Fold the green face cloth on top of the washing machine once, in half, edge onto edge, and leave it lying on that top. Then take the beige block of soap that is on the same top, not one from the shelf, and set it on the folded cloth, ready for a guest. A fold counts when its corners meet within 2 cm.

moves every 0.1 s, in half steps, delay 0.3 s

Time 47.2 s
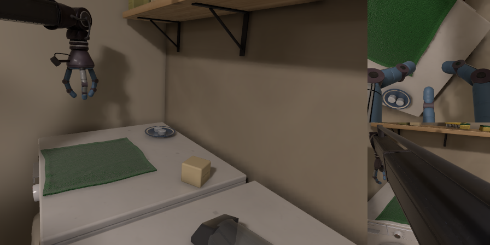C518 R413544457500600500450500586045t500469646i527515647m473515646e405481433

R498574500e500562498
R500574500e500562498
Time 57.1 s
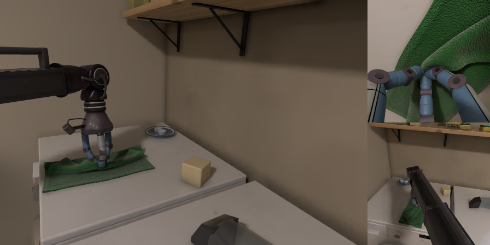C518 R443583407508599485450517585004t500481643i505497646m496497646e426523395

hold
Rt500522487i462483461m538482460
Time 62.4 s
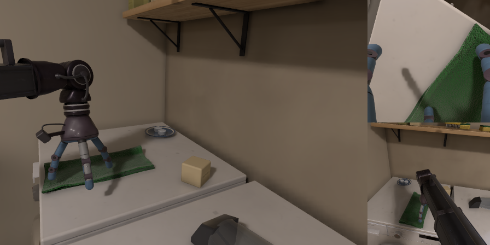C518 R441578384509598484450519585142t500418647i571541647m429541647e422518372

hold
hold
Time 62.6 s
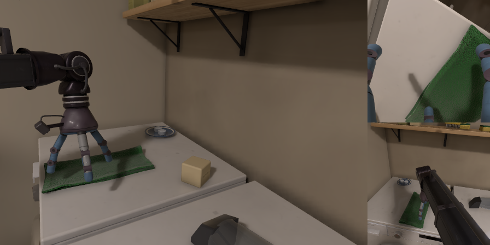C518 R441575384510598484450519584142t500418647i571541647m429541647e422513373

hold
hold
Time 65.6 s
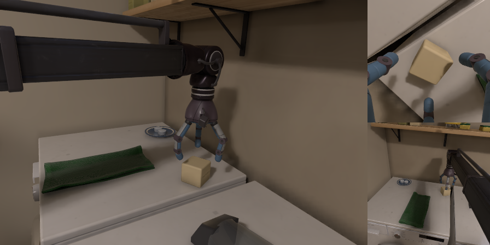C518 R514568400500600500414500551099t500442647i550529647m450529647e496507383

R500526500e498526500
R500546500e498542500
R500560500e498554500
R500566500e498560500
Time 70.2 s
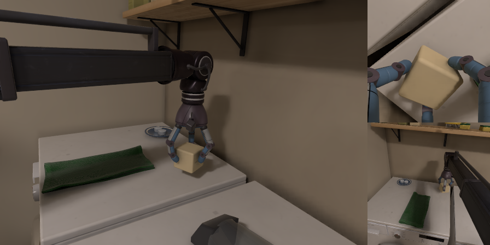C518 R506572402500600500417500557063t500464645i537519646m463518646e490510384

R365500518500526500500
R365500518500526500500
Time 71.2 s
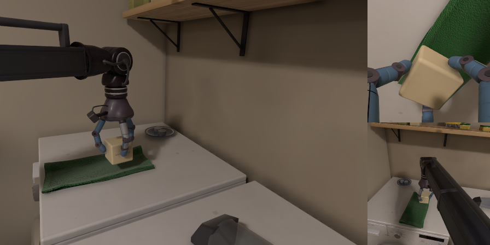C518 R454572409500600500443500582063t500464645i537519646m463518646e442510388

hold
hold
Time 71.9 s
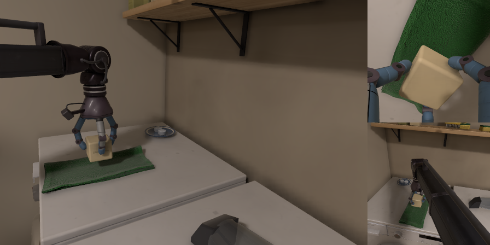C518 R441572411500600500450500587063t500464645i537519646m463518646e428510389

R500526500e500528500
R500542500e500544500
R500550498e500552498
R500544498e500546498
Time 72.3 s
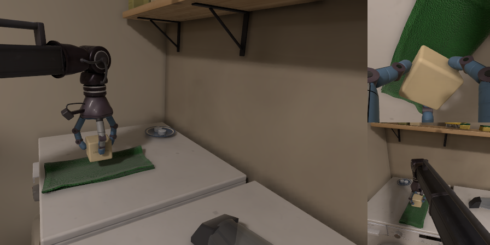C518 R441572411500600500450500587063t500464645i537519646m463518646e428510389

Re500530500
hold
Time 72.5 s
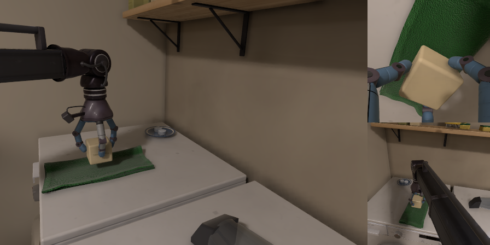C518 R441575411500600500450500586063t500464645i537519646m463518646e428513389

hold
hold
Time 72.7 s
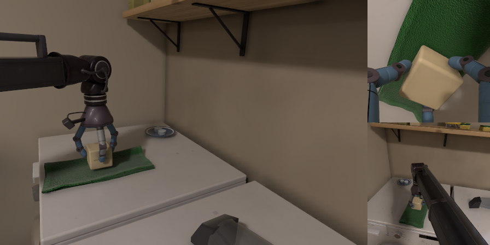C518 R441579411500600500450500586063t500464645i537519646m463518646e428517389

Rt500509498i477491494m522492494
R498502500t500504499i488497498m511497498
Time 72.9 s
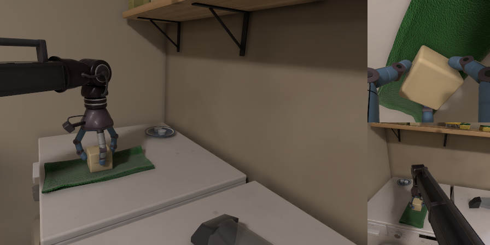C518 R441580411500600500450500586063t500464645i537519646m463518646e428518389

Rt500499500i500500501m500500501
Ri501501500m499501500
Rt500498500i501501500m499501500
R500500500t500498500i501501499m499501499
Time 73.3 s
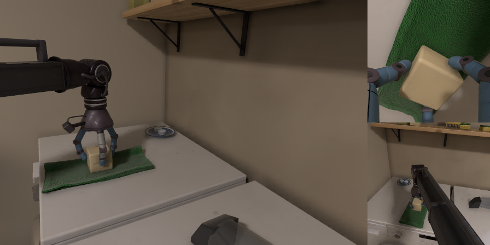C518 R441580411500600500450500586064t500464645i537519646m463519646e428519389

Rt500496500i502501500m498501500
Rt500489501i507505500m493505500
Rt500484501i511508500m489508500
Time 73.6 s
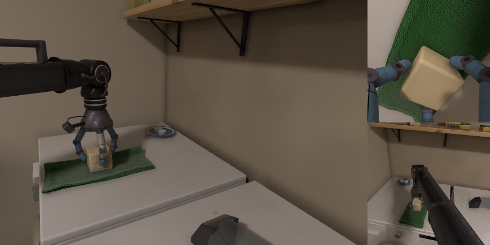C518 R441580411500600500450500586068t500462645i539520647m461520647e428519389

Rt500486501i508506500m492507500
Ri504504500m496504500
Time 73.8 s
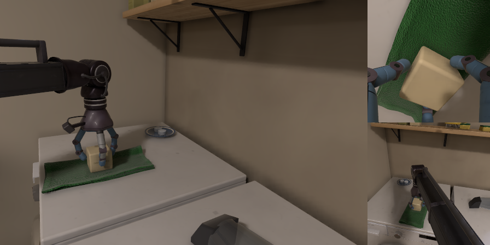C518 R441580411500600500450500586071t500460645i540521646m460520646e428519389

hold
hold
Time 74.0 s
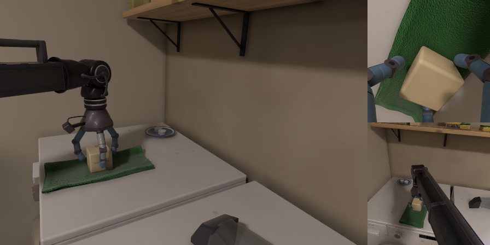C518 R441580411500600500450500586089t500449646i547526647m453525647e428519389

hold
R500498500
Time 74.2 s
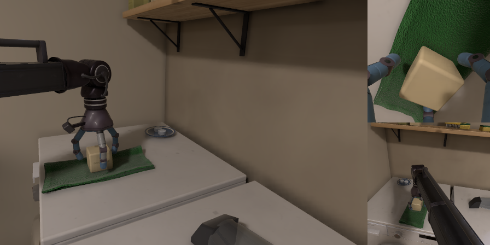C518 R441580411500600500450500586096t500444647i549528647m451528647e428519389

R500490500e500490500
R500474500e500474500
R500456500e500458500
R500438500e500446500
R500428500e500440500
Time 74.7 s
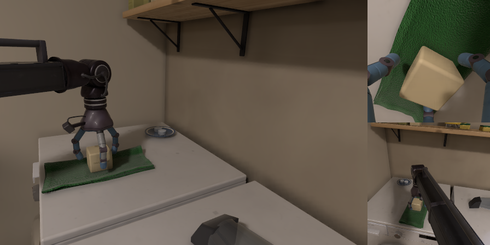C518 R441580411500600500450500586096t500444647i549528647m451528647e428519389

R500424500e500438500
R500426500e500438500
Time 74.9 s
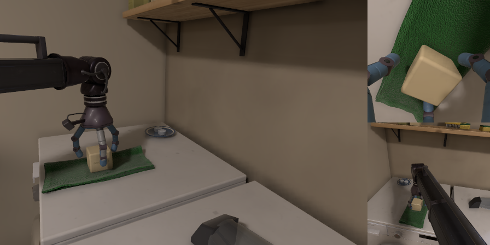C518 R441577411500600500450500586096t500444647i549528647m451528647e428516389

R500426500e500438500
R500428500e500438500
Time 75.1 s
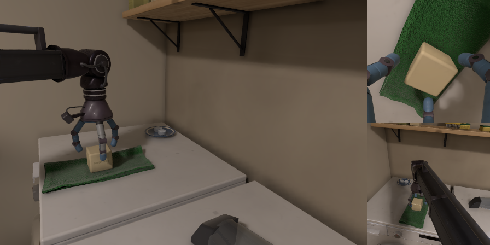C518 R441573411500600500450500586096t500444647i549528647m451528647e428511389

R500436500e500438500
R500452500e500452500
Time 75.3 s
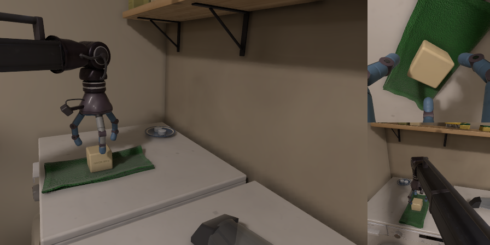C518 R441568411500600500450500586096t500444647i549528647m451528647e428506389

hold
hold
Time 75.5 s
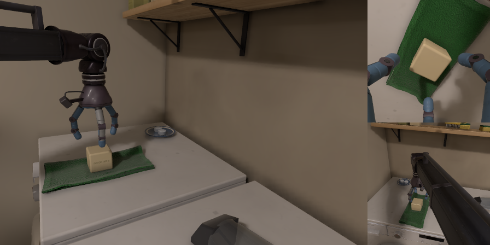C518 R441563411500600500450500586096t500444647i549528647m451528647e428501389

hold
hold
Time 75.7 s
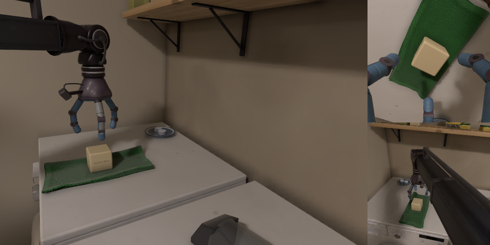C518 R441558411500600500450500586096t500444647i549528647m451528647e428496389

hold
hold
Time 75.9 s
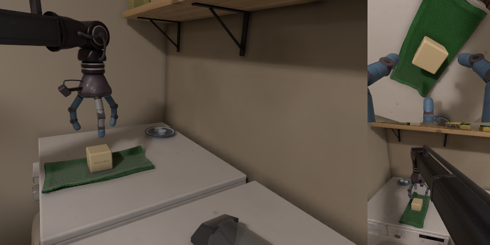C518 R441557411500600500450500586096t500444647i549528647m451528647e428495389

hold
hold
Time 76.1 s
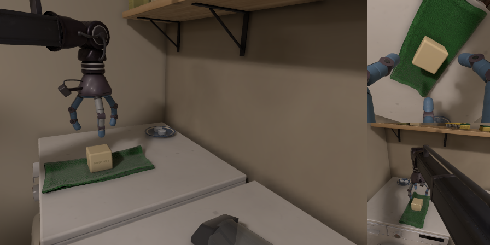C518 R441557411500600500450500586096t500444647i549528647m451528647e428495389

hold
hold
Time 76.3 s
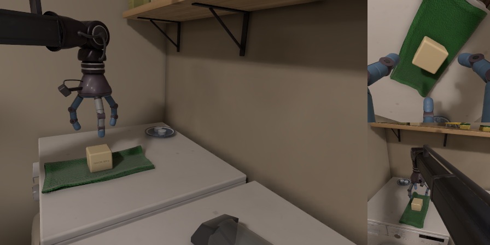C518 R441557411500600500450500586096t500444647i549528647m451528647e428495389

hold
hold
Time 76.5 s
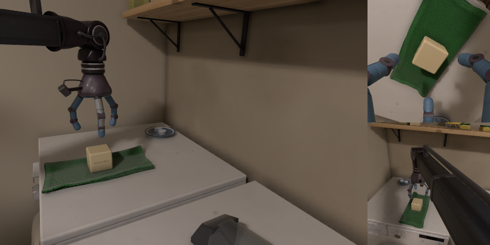C518 R441557411500600500450500586096t500444647i549528647m451528647e428495389

hold
hold
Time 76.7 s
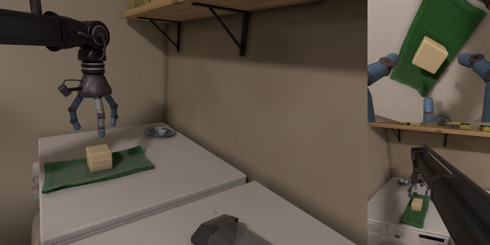C518 R441557411500600500450500586096t500444647i549528647m451528647e428495389

done
